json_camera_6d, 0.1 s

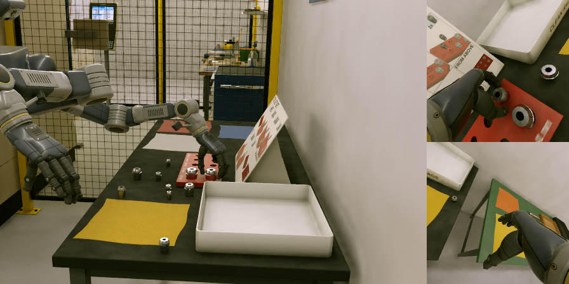R -323 96 887, -2 96 27, 94 11 -32, 96, tips 15 -12 123, 21 106 124, 4 106 125, -13 107 122, -28 104 102. L -6 105 1513, -3 96 27, -87 -16 47, 54, tips 15 -12 124, 24 -80 126, 7 -81 126, -10 -40 66, -22 -40 58. Base. Camera 554, 2 -96 -27
{"right": {"position": [-0.323, 0.096, 0.887], "rotation": [0.337, -0.245, 0.909, 0.941, 0.110, -0.319], "gripper": 0.096, "thumb": [0.015, -0.012, 0.123], "index": [0.021, 0.106, 0.124], "middle": [0.004, 0.106, 0.125], "ring": [-0.013, 0.107, 0.122], "little": [-0.028, 0.104, 0.102]}, "left": {"position": [-0.006, 0.105, 1.513], "rotation": [-0.497, 0.221, -0.839, -0.867, -0.159, 0.471], "gripper": 0.054, "thumb": [0.015, -0.012, 0.124], "index": [0.024, -0.080, 0.126], "middle": [0.007, -0.081, 0.126], "ring": [-0.010, -0.040, 0.066], "little": [-0.022, -0.040, 0.058]}, "base": [0.000, 0.000, 0.000]}

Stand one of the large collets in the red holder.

{"right": {"position": [-0.323, 0.096, 0.887], "rotation": [0.337, -0.245, 0.909, 0.941, 0.110, -0.319], "gripper": 0.096, "thumb": [0.015, -0.012, 0.123], "index": [0.021, 0.106, 0.124], "middle": [0.004, 0.106, 0.125], "ring": [-0.013, 0.107, 0.122], "little": [-0.028, 0.104, 0.102]}, "left": {"position": [-0.006, 0.096, 1.510], "rotation": [-0.497, 0.221, -0.839, -0.867, -0.159, 0.471], "gripper": 0.047, "thumb": [0.015, -0.019, 0.123], "index": [0.023, -0.077, 0.125], "middle": [0.006, -0.078, 0.125], "ring": [-0.010, -0.041, 0.065], "little": [-0.021, -0.039, 0.059]}, "base": [0.000, 0.000, 0.000]}
